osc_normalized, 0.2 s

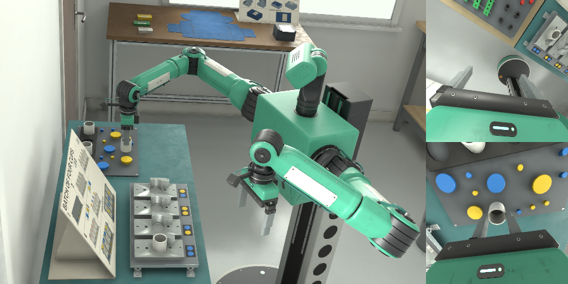R 501 -487 65, 0 0 -100, -33 -94 0, 40. L 474 379 337, 0 0 -100, 0 -100 0, 110. Camera 1174 1302 1228, -44 -74 -51, -89 45 12

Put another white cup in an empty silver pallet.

[0.023, 0.162, 0.163, 0.000, 0.000, 0.000, 0.45, -0.003, -0.002, 0.002, 0.000, 0.000, 0.000, -1.00]
